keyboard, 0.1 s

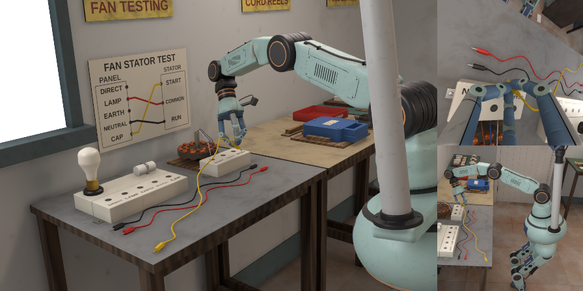R 36 417 1458, 14 85 -50, -81 -20 -56, 0, tips 0 -5 142, 9 2 144, -10 2 144. Base. Camera 517, -1 28 96, 100 5 0

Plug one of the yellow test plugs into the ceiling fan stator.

> a5 w3 k1 j4 z7
